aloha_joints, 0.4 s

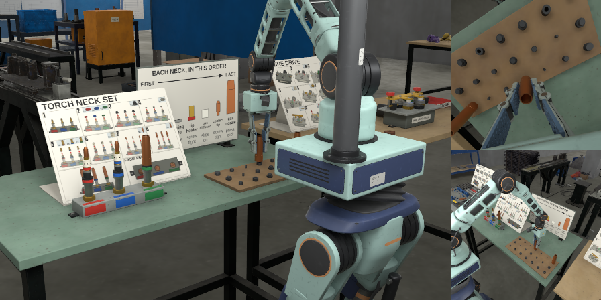R joints 18 47 -3 94 4 39 -8, 534 -180 76, 0 0 -100, 25 97 1, 26. Torso joints 431. Base. Camera -822 1045 586, 75 -60 -28, -62 -78 0
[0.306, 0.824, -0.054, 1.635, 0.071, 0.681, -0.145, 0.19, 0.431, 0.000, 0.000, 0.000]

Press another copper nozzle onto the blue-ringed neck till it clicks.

[0.157, 0.687, -0.068, 1.716, 0.064, 0.742, -0.005, 0.10, 0.431, 0.000, 0.000, 0.000]
